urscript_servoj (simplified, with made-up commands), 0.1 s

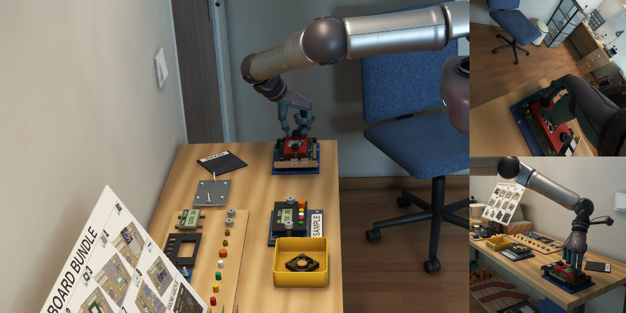R joints -12 91 -63 67 -139 -72 -73, 509 -253 883, 1 1 -100, -83 -56 -1, 21, tips 15 30 124, 24 66 125, 6 66 124, -10 40 66, -21 39 59. Torso joints 831. Base. Camera 335 1633 1756, 16 -88 -44, -99 -14 -8
servoj([-0.2107, 1.5851, -1.0986, 1.1769, -2.4179, -1.2549, -1.2690])
rq_move(198)
set_thumb([0.015, 0.030, 0.124])
set_index([0.024, 0.066, 0.125])
set_middle([0.006, 0.066, 0.124])
set_ring([-0.010, 0.040, 0.066])
set_little([-0.021, 0.039, 0.059])
set_torso([0.831])
set_base([0.000, 0.000, 0.0000])

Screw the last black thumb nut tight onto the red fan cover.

servoj([-0.3427, 1.5342, -1.0600, 1.4155, -2.4478, -0.8693, -1.6638])
rq_move(228)
set_thumb([0.016, 0.037, 0.122])
set_index([0.023, 0.062, 0.124])
set_middle([0.006, 0.063, 0.124])
set_ring([-0.010, 0.040, 0.063])
set_little([-0.021, 0.039, 0.057])
